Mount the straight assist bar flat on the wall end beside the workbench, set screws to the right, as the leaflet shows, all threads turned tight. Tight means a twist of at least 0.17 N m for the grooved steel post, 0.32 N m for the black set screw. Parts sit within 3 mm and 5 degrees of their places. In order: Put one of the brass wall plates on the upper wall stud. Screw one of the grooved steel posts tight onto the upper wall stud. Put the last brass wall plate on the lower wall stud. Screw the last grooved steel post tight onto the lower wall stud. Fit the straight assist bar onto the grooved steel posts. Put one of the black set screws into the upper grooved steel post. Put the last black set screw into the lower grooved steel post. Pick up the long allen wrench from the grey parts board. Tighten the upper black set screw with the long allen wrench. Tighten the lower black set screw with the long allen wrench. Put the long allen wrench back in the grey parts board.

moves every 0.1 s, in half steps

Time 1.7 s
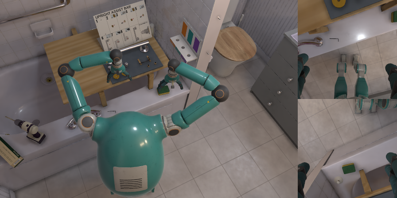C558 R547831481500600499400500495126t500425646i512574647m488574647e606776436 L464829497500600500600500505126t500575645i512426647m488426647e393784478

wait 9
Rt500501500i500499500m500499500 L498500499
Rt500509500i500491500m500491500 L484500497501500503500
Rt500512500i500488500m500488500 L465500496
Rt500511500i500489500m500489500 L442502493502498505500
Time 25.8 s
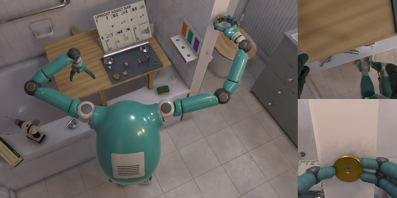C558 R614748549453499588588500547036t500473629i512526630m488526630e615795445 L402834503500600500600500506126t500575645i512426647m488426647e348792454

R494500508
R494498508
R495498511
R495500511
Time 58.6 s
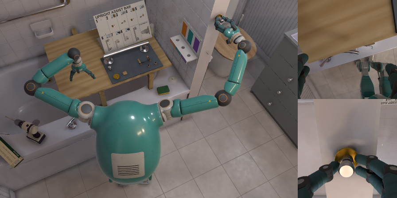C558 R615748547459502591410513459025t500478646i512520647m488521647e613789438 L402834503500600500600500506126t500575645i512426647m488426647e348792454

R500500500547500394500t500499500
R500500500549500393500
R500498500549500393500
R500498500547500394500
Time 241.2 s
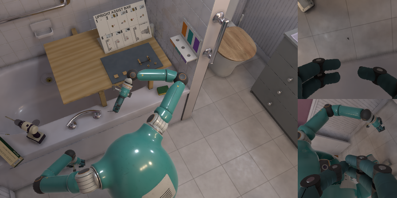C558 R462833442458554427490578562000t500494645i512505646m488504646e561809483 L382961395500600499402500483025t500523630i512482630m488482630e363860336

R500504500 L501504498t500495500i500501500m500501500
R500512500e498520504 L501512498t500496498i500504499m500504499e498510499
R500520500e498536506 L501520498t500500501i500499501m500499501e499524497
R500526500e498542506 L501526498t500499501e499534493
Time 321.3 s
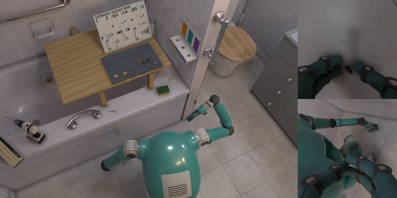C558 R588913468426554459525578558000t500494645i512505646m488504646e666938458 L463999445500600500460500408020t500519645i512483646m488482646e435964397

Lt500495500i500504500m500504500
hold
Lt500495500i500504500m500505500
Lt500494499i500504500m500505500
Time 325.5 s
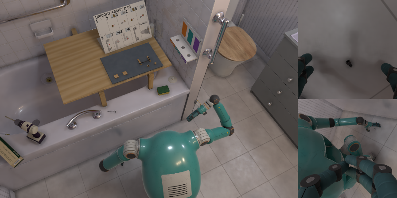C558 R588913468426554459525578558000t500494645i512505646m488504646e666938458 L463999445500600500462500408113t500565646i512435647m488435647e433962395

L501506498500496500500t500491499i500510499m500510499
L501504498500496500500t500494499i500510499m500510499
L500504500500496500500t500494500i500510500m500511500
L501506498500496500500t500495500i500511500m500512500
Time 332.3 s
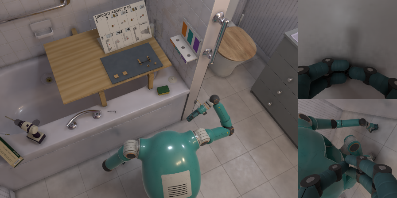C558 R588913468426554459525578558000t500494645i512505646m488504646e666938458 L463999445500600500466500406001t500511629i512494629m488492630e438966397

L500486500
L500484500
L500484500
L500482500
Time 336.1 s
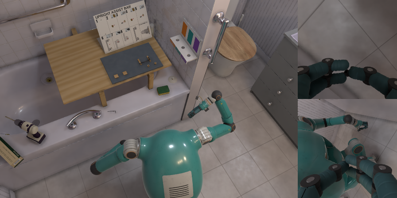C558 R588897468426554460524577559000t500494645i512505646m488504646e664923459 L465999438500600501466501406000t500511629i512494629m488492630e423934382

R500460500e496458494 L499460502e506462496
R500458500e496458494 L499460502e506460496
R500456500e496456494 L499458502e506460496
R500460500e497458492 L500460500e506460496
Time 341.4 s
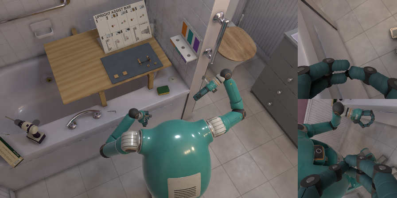C558 R588839468426554459524578558000t500494645i512505646m488504646e661862452 L512914470541587528495533406000t500511630i512495629m488492630e445890398

L527448539514492488500
L526448541514492487500
L528448542513492486500
L527450544513490486500
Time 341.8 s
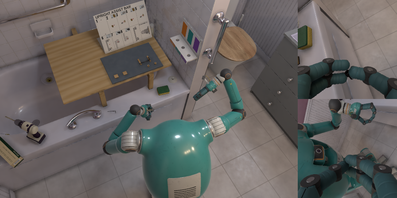C558 R588838468426554459524578558000t500494645i512505646m488504646e661862452 L518902479547579538504542409000t500511630i512495629m488492630e449891405

L526454546513490486500
L526456548512490488500
L526456548512490488500
L527454548513490486500
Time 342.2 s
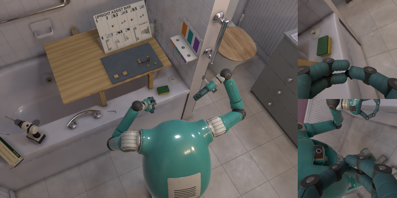C558 R588838468426554459524578558000t500494645i512505646m488504646e661862452 L523893488551572548514548413000t500511630i512495629m488492630e455892411

L527456550511490485500
L527458550511490485500
L527458550511492485500
L527458550511492485500
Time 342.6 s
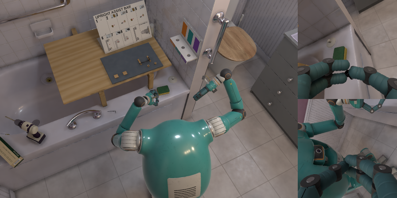C558 R588838468426554459524578558000t500494645i512505646m488504646e661862452 L529883501555561558527552419000t500511630i512495629m488492630e462892418

L527458550510492487500
L529458549510492487500
L528460551511492485500
L528460551511494485500m500503498
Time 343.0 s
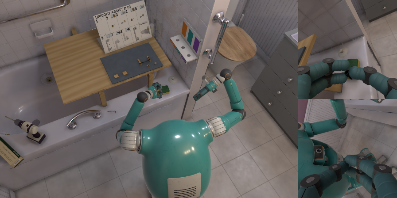C558 R588838468426554459524578558000t500494645i512505646m488504646e661862452 L536873512557550565537555425000t500511630i512495629m488492630e469891425

L529460549510494487500
L531460550510494487500
L532460548510494487500
L534458549510496487500
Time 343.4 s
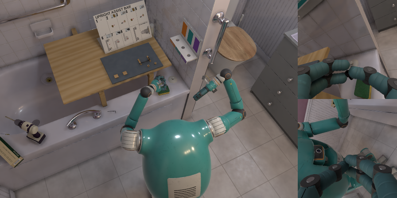C558 R588838468426554459524578558000t500494645i512505646m488504646e661862452 L542864523559540570546556430000t500511630i512495629m488492630e477889432

L534458547511496489500
L532462544511496489500
L529468538508498490500
L521476528507498494500
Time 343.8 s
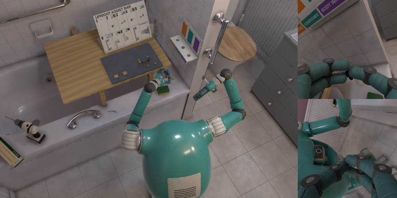C558 R588838468426554459524578558000t500494645i512505646m488504646e661862452 L549857531560531574551556435000t500511630i512495629m488492630e484885438

L515482517506498496500
L508492508
hold
hold
hold
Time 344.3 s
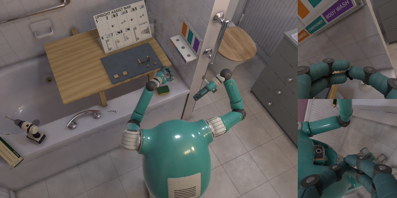C558 R588838468426554459524578558000t500494645i512505646m488504646e661862452 L551854535560527575553557437000t500511630i512495629m488492630e486884440

B501501499
B503505498
B507510496
B510516494
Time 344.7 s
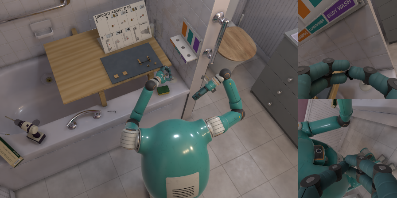C558 R586838469426554460525578558000t500494645i512505646m488504646e659862452 L550853536561527575552557437000t500511630i512495629m488492630e484884441

Lt500497498m500504498 B514521491
B517525489
B519529488
B521532487
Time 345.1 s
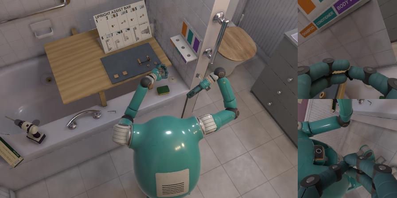C558 R576839473424554462527578557000t500494645i512505646m488504646e650862454 L542854541563527573550557435000t500510629i512495629m488492630e474884448

B523534486
B524535485
B524536485
B524536485
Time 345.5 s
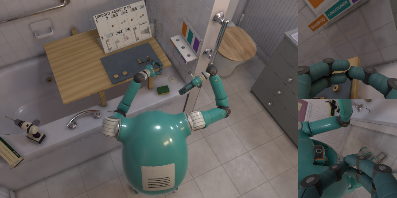C558 R563838480423554466529578556000t500494645i512505646m488504646e636862457 L533854549566527570547557433000t500510629i512495629m488492630e461884459

B523535486
B522533486
B520530487
B518527489
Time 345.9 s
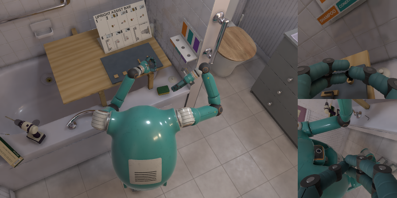C558 R552838486422554469532578554000t500494645i512505646m488504646e624862460 L524854557569527567545557431000t500510629i512495629m488492630e448884470

R503500499 B515523491
B512519492
B509514494
B506508496
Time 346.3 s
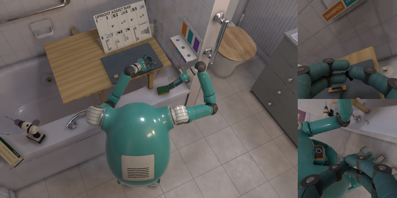C558 R546838489421554470533578554000t500494645i512505646m488504646e616862462 L519854561571527565543557430000t500510629i512495629m488492630e441884476

hold
hold
hold
hold
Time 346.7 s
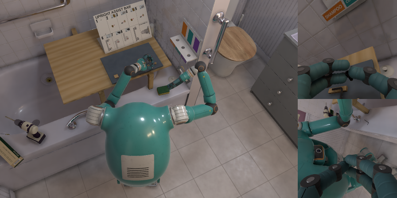C558 R547838489421554471533578554000t500494645i512505646m488504646e616862463 L520854561571527565543557430000t500510629i512495629m488492630e441884477

hold
hold
hold
R490488509499502491500e514464513 L493504501498500495500
R476474520497506481500t500496500i500504500m500504500e527424529 L486510503494498489500
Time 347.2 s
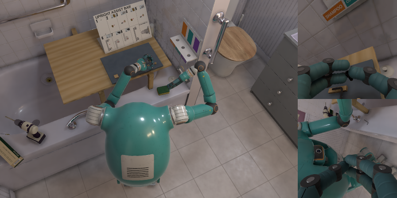C558 R546838490422555471535577553000t500494645i512505646m488504646e617859464 L519854561571526565544556430000t500510629i512495629m488492630e441884476

R462458529495512472500t500489501i500511501m500511501e520396552 L483514504493498486500
R454446537494518467500t500485501i500515501m500516501 L483512504493498486500
R452440543495526465500t500487501i500513501 L483510504492498488500
R451440544494534467500i500508500 L486512503492498488500
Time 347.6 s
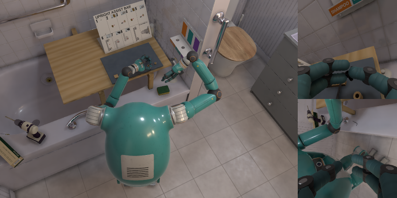C558 R537828498434572477558568544019t500481646i512517647m488517647e618835477 L516856562573523565550547427000t500510629i512495629m488492630e439887473

R448436547495544470500 L488514504494498489500
R443436554494550474500 L490516502495498491500
R438440565493558480500 L493518501496498494500
R436450575492564484500 L496518500
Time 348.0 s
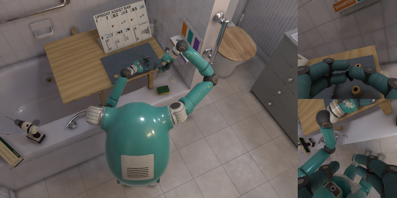C558 R525815511446584495582555515026t500478646i512521647m488521647e608815491 L514860562573521565554541426000t500510629i512495629m488492630e439889470

R439466583489568489500 L498518499t500498499m500503499
R443484589486568492500 L500516500
R458506591482570490500 L500512500
R473526591479570489500
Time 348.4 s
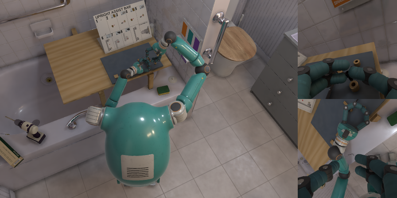C558 R513811530456589511583545467026t500478646i512521647m488521647e593804500 L513863562573521565554540426000t500510629i512495629m488492631e438890469

R488548586477568488500
R503566580475568487500
R518580571474566485500
R528588564473562482500
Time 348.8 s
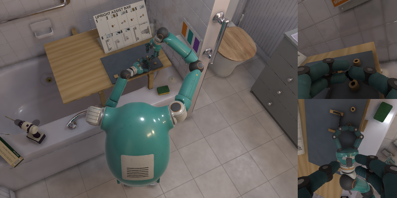C558 R514825547472595512558527423026t500478646i512521647m488521647e585805504 L513863562573521565554540426000t500510629i512495629m488492631e438890469

R538592555475558481500
R544592549480556481500
R549590542484554482500
R548586535486550481500
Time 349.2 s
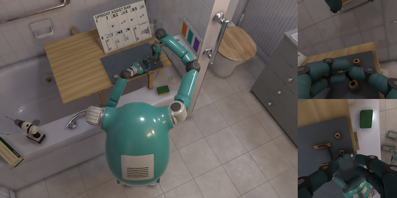C558 R524845558489599504523506403026t500478646i512521647m488521647e581810507 L513863562573521565554540426000t500510629i512495629m488492631e438890469

R543580527492540484500
R533568520496528488500
R521554511497516492500
R511538505499508497500
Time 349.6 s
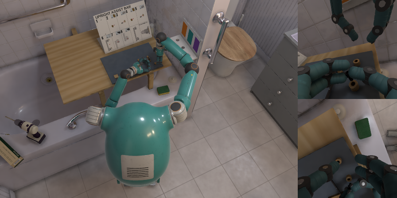C558 R531860562500600500500500400026t500478646i512521647m488521647e581815507 L513863562573521565554540426000t500510629i512495629m488492631e438890469

R504520502
hold
hold
R500500500 L501504503
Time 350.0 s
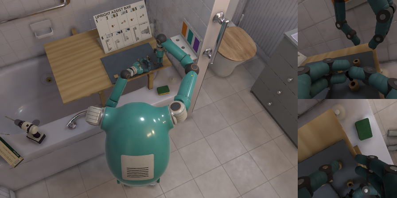C558 R532862562500600500499500400026t500478646i512521647m488521647e581817507 L513863562573521565554540426000t500510629i512495629m488492631e438890469

L501508503
L501508503
L501508503
L501508503
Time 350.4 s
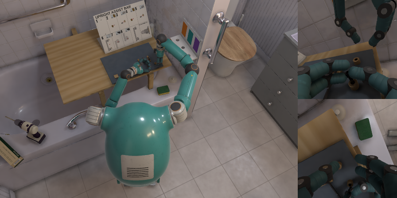C558 R532862562500600500499500400026t500478646i512521647m488521647e581817507 L514865563573521565554540426000t500510629i512495629m488492631e438890468

L501510503
hold
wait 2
L500500500
L500502500
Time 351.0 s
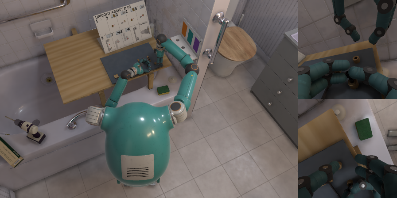C558 R532862562500600500499500400026t500478646i512521647m488521647e581817507 L514866563573521565554540426000t500510629i512495629m488492631e438890468

L500504500
L500504500
hold
L500502500
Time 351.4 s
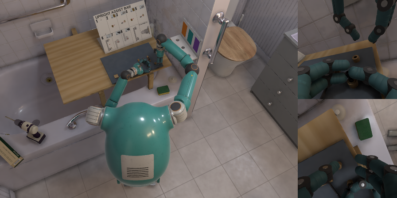C558 R532862562500600500499500400026t500478646i512521647m488521647e581817507 L514867563573521565554540426000t500510629i512495629m488492631e438890468

L498504499
L498504499
L500502500
hold
hold
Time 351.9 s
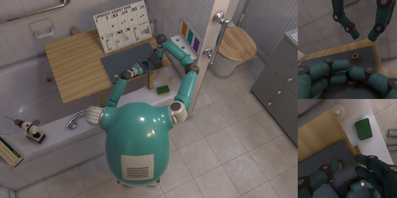C558 R532862562500600500499500400026t500478646i512521647m488521647e581817507 L514867563573521565554540426000t500510629i512495629m488492631e438890468

L500500500
hold
Lt500499500m500502499
Lt500501500m500501500
Lt500502500i500498500m500498500
Lt500503500i500497500m500497500
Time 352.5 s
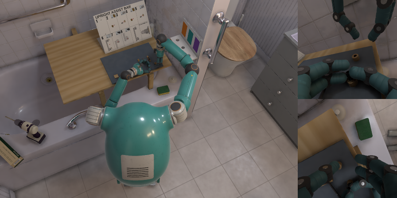C558 R532862562500600500499500400026t500478646i512521647m488521647e581817507 L514867563573521565554540426002t500512630i512494629m488491631e438890468

Lt500504500i500495500m500495500
Lt500504500i500492501m500494500
Li500493501
hold
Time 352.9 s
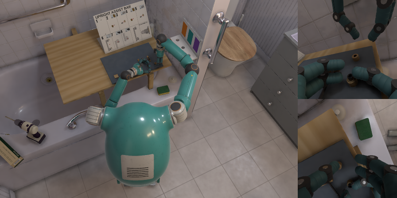C558 R532862562500600500499500400026t500478646i512521647m488521647e581817507 L514867563573521565554540426012t500516630i512487630m488486631e438890468

hold
hold
Li500499500
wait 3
L498496499
L498490499
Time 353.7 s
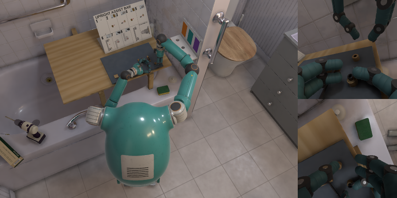C558 R532862562500600500499500400026t500478646i512521647m488521647e581817507 L513867563573521565554540426014t500516630i512485630m488485631e438890468

L496484498
L493484495
L487480486
L479474474
